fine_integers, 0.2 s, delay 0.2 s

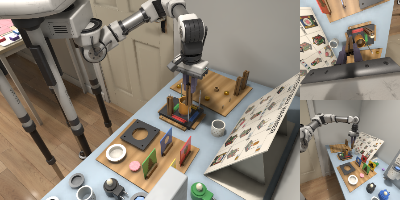R 662 -191 211, 0 0 -100, -86 52 0, 19. Base. Camera 647 -860 754, -15 73 -66, 99 13 -8
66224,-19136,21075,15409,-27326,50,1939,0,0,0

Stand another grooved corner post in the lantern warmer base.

66255,-19127,15874,15414,-27326,51,39,5,10,3
